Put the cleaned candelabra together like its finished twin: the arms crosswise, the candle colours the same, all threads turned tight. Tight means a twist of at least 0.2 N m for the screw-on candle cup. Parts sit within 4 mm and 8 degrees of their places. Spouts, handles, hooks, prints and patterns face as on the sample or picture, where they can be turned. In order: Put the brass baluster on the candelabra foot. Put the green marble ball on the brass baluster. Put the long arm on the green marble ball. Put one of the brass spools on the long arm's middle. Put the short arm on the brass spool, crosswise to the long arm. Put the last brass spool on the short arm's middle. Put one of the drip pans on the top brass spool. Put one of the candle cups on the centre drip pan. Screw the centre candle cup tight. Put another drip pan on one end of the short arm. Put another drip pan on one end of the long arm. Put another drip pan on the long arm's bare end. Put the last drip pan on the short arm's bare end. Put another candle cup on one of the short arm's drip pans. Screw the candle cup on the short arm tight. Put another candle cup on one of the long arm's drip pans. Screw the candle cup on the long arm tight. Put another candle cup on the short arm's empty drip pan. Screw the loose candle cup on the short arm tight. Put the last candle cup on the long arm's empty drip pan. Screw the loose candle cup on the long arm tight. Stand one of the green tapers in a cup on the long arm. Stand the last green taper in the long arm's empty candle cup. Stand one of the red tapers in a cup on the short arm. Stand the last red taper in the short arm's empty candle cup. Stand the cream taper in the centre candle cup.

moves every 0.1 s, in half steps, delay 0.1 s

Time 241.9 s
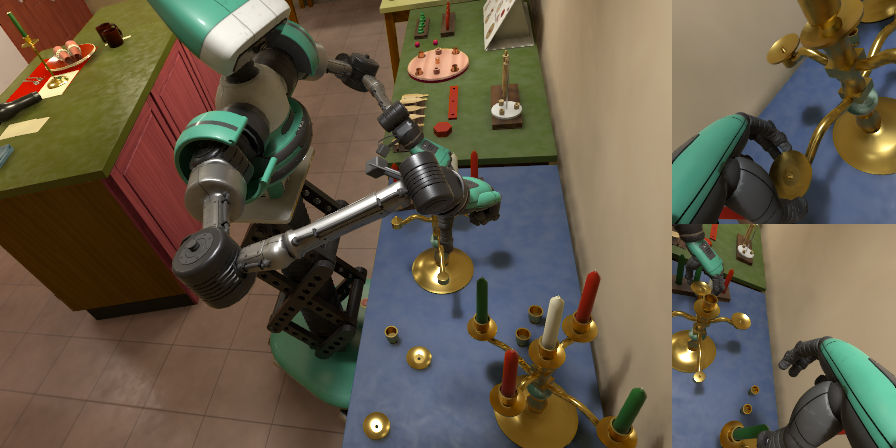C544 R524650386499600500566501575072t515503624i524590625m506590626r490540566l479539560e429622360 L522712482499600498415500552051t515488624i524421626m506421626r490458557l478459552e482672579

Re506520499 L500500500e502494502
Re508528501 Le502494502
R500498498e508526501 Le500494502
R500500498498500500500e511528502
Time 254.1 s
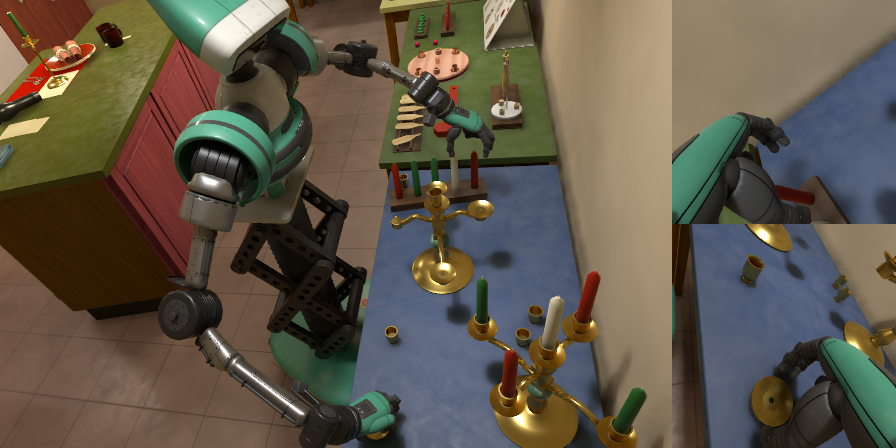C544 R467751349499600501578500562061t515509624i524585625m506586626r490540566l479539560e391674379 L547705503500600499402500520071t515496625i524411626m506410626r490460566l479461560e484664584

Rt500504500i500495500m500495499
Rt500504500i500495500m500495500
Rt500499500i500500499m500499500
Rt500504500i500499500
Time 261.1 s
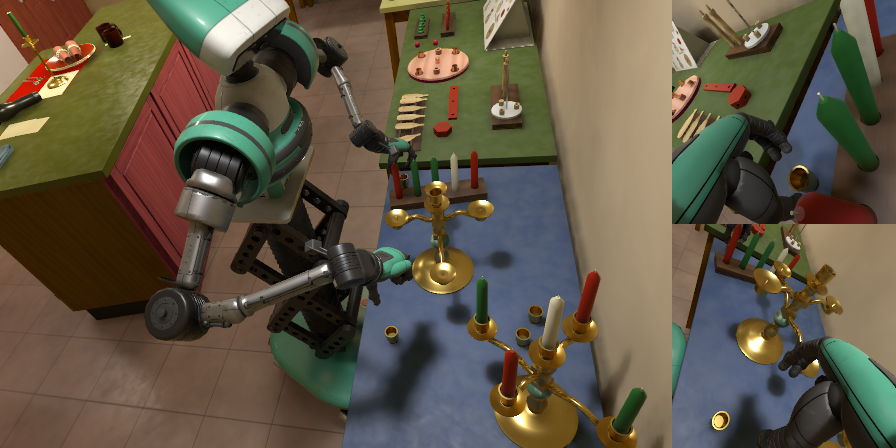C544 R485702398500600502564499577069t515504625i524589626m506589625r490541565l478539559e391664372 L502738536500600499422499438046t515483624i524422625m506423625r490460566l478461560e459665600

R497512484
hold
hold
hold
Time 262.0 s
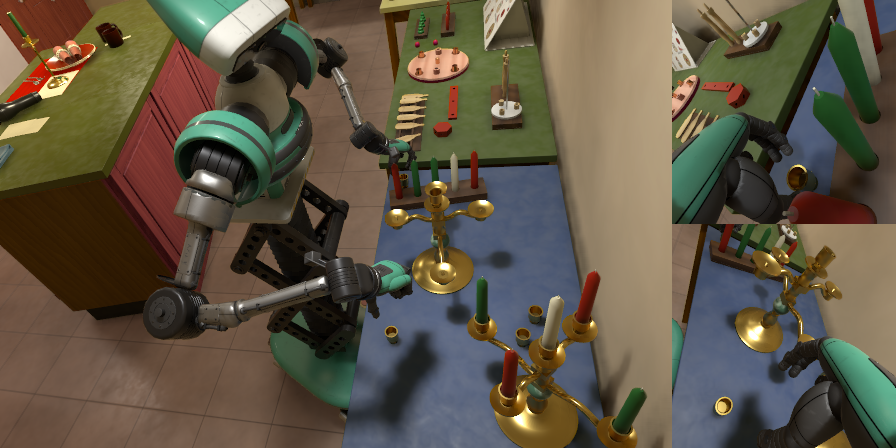C544 R484705394499600501566500575069t515504625i524589625m506589625r490540566l479539559e389666374 L502740536500600499422499438039t515480624i524427625m506426625r490460566l478461560e459666599

L500528502t500496500i500504500m500504500
L500514502t500496500i500504500m500504500
Lt500496500i500504500m500504500
Lt500496500i500504500m500504500
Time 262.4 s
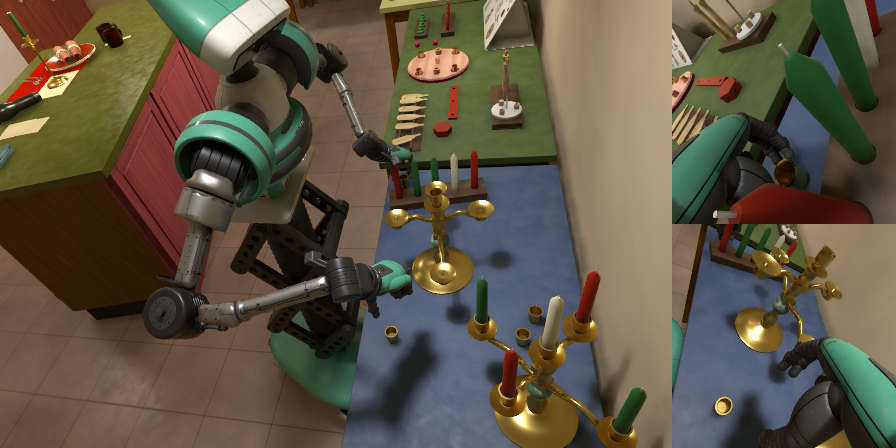C544 R485705394499600501566500575069t515504625i524589626m506589625r490540566l479539559e389666374 L502746536499600500422499438030t515476624i524431625m506430625r490460566l478461560e459669598

Lt500501500i500504500m500504500
Li500502500m500504500
Lt500494499m500501500r500500499l500500499
Lt501487497i499503499m500502499r500500497l501500497
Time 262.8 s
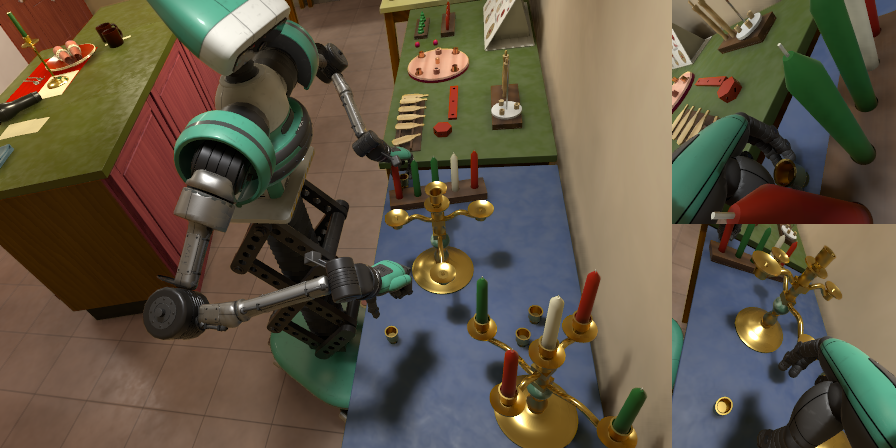C544 R485705394499600501566500575069t515504625i524589626m506589625r490540566l479539559e389666374 L502746536499600500422499438026t515476625i524435625m506434625r490460566l478461560e459669598

Lt501484496i499504498m500503498
Lt501487497m500505498r500500497l501499497
Lt501488497i499507498m500507497r500500497l501499497
L500496500r500500497
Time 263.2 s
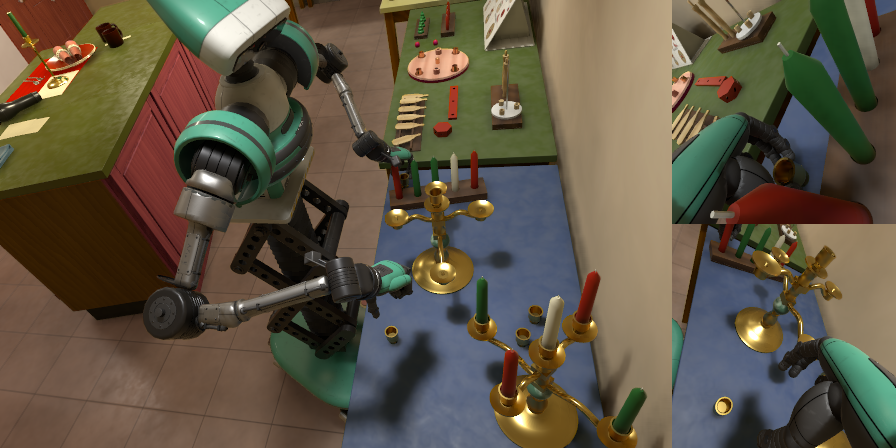C544 R484705394499600501566500575069t515504625i524589626m506589625r490540566l479539559e389666374 L502747536499600500422499438024t515472624i524434625m506433625r490460563l479461557e459669598

L500480500t501488497m500507498r500500497l500500498
L502458498500504500500t501487497r500500497l500500498
L507428495500506500500l500500498
L514406489500510500500i499507498r500499497l500499498
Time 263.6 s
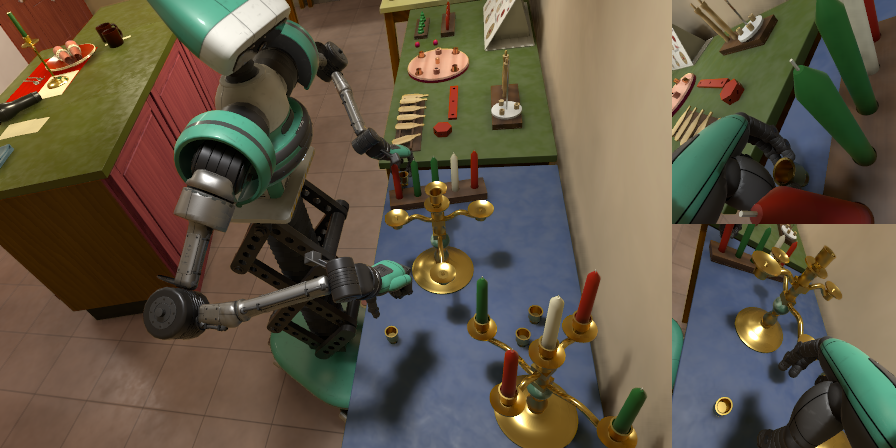C544 R485705394499600501566500575069t515504625i524589626m506589625r490540566l479539559e389666374 L502743536499600500421499439023t515472624i524434625m506434625r490460560l479460554e459667599

L525394481500512502500t501486496l500499498
L534390475500512502500
L545392467500512500500e539492489
L552396462500512500500m500507497r499499499l500499499e547502477
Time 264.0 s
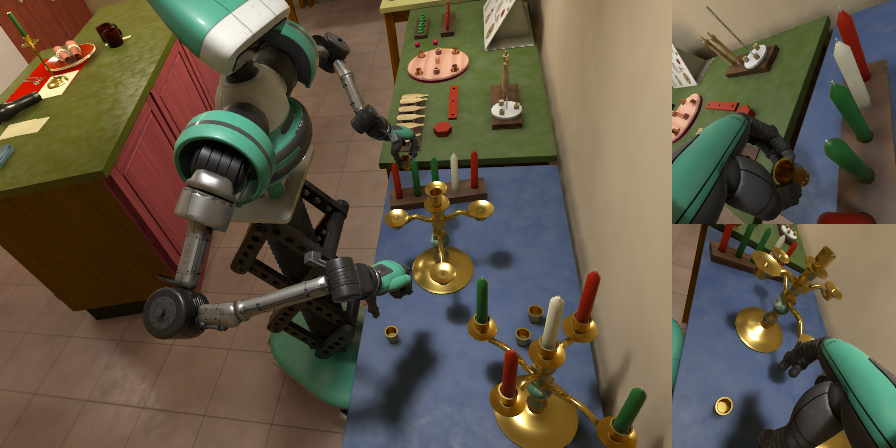C544 R484705394499600501566500575069t515504625i524589626m506589625r490540566l479539559e389666374 L507723533499600500417499444023t515472624i524435625m506434625r490459557l479459552e462662601

L560402459500512500500e551514466
L565406456500512500500e557518457
L568412451500512500500r500498499e564518448
L572416450500512500500e568512441
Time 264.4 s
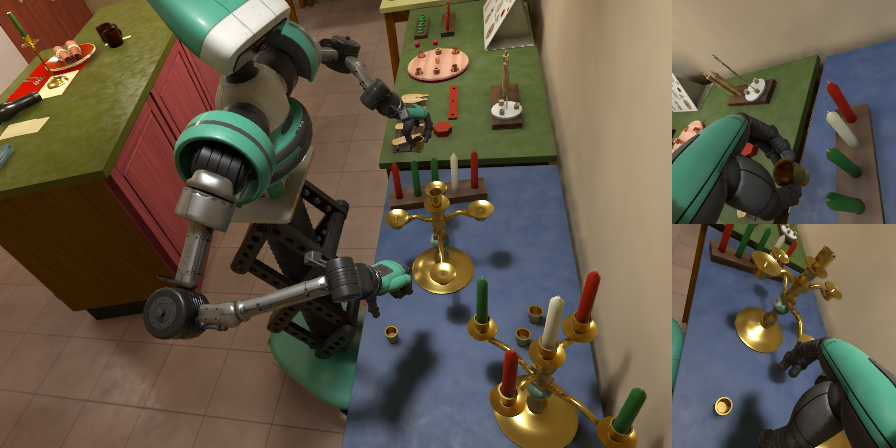C544 R485705394499600501566500575069t515504625i524589626m506589625r490540566l479539559e389666374 L518703525499600500412499452023t515472624i524435625m506434625r490458556l478458551e472664595

L574418448500512500500e570504436
L576422448500512500500e572492436
L577424443500512498500e572476436
L577426443500512498500e568466437
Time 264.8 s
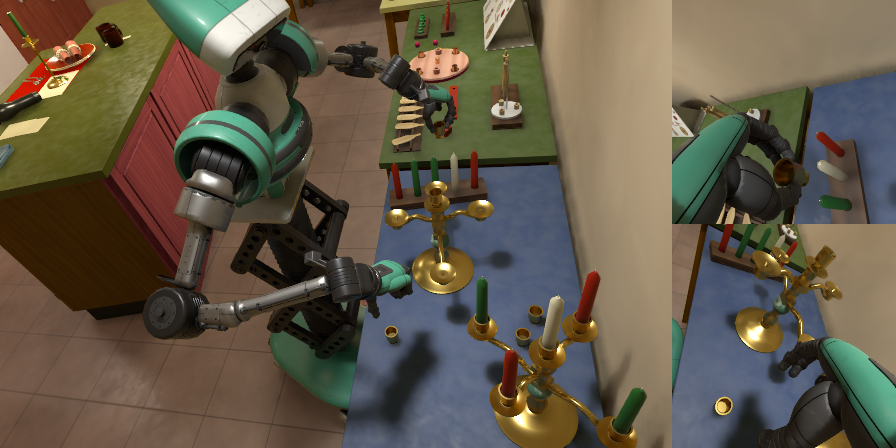C544 R485705394499600501566500575069t515504625i524589626m506589625r490540566l479539559e389666374 L533687514498600500409498460023t515472624i524435625m506434625r490457556l478458551e486665582

L574426438500512498500e565458435
L569428433500514500500e562442438
L559428422500514498500e559424443
L545432414498512498500e552410442
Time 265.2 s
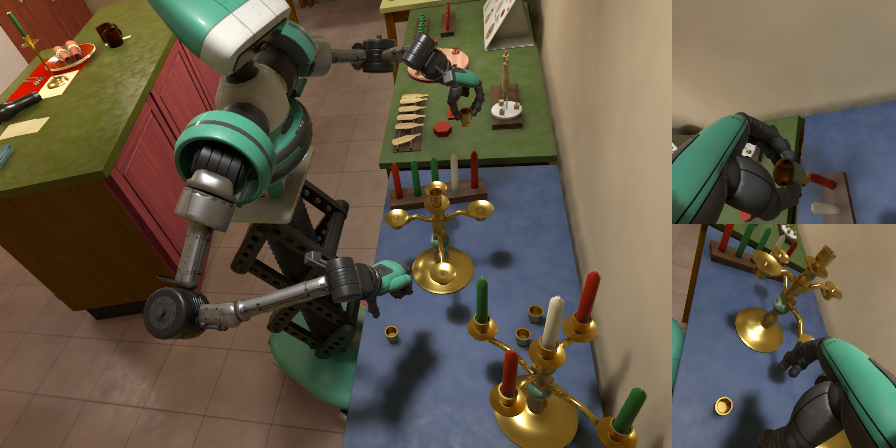C544 R485705394499600501566500575069t515504625i524589626m506589625r490540566l479539559e389666374 L547672502498600501405498468023t515472624i524435625m506434625r490457556l478458551e500656568

L517446403498512498500e542414441
L486462399498512498500e532422439
L450486403500512498500e521434449
L425506414500512500500e513444461
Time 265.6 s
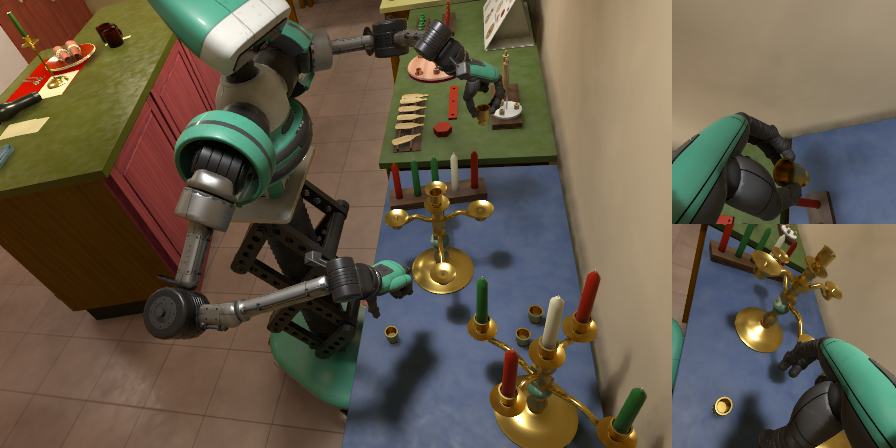C544 R485705394499600501566500575069t515504625i524589626m506589625r490540566l479539559e389666374 L552661483499600501403499476023t515472624i524435625m506434625r490457556l478458551e509639556

L407524427498512500500e508450468
L401530439498512500500e505452471
L397538448498512500500e502450469
L397538450500514500500e501446459
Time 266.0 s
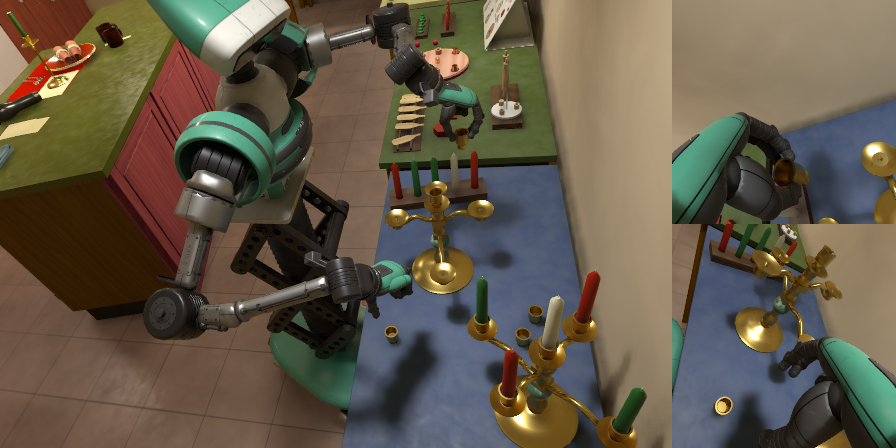C544 R485705394499600501566500575069t515504625i524589625m506589625r490540566l479539559e389666374 L534665468499600501401499485023t515472624i524435625m506434625r490457556l478458551e511628549

L397542450500514502500e499450451
L397542450500512502500e499468439
Re500492498 L400542451498512502500e496472432
L402550453500512502500e495492430
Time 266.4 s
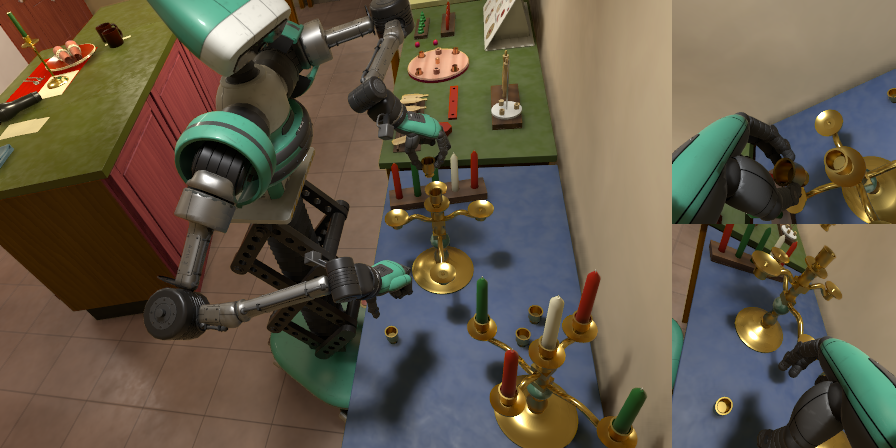C544 R485705394499600501566500575069t515504625i524589626m506589625r490540566l479539559e389666374 L514673458500600501400500493023t515472624i524435625m506434625r490457556l478458551e510619539

L415546457500512500500e494504432
L427556467500510500500e495526440
L458534479498506500500t502486497e496516464
hold
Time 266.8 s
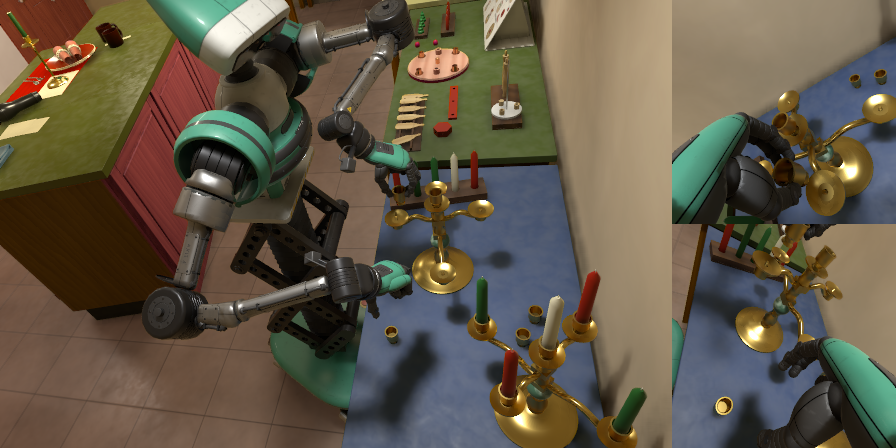C544 R484705394499600501566500575069t515504625i524589625m506589625r490540566l479539559e389665373 L496683450500600501400500501023t515472624i524435625m506434625r490457556l478458551e509619525

hold
hold
hold
L498516502502502502500
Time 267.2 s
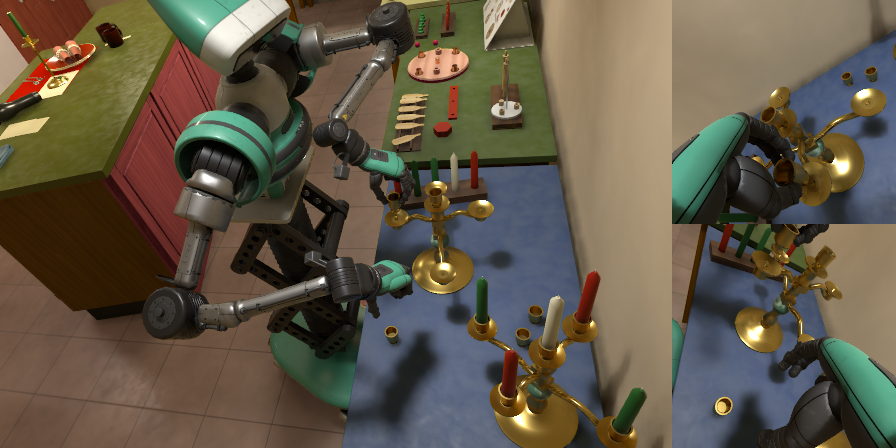C544 R485705394499600501566500575069t515504625i524589626m506589625r490540566l479539559e389665373 L494685449499600501400499502023t516472625i524435625m506434625r490457556l478458551e509620523

L498532502
L498536502
L498528500
L500520500
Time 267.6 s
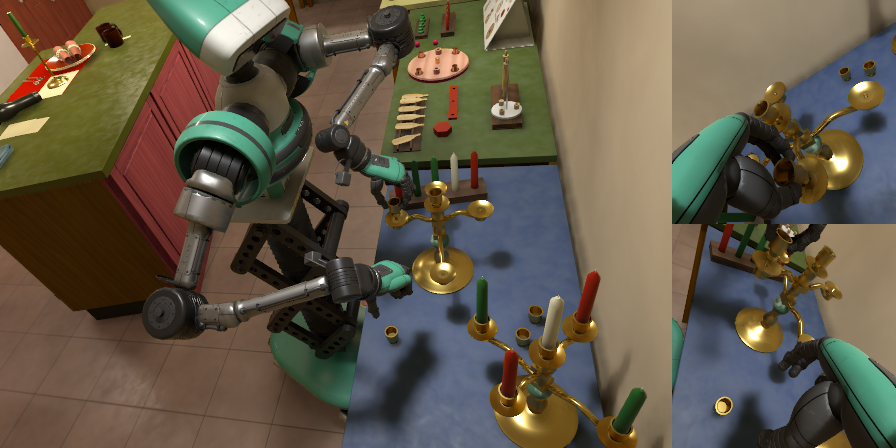C544 R484705394499600501566500575069t515504625i524589626m506589625r490540566l479539559e389665373 L493690449498600502400498503023t516472625i524435625m506434625r490457556l478458551e509623523

L500514500
hold
L500502502
L502502502502500500500
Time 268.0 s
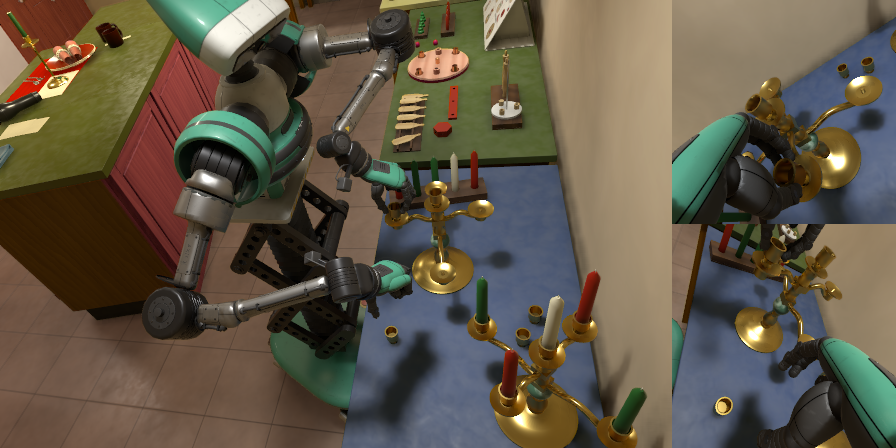C544 R484705394499600501566500575069t515504625i524589626m506589625r490540566l479539559e389665373 L493693449498600501400498503023t516473625i524435625m506434625r490457556l478458551e509624522

hold
hold
L500502502500514500500
L500502502500532500500
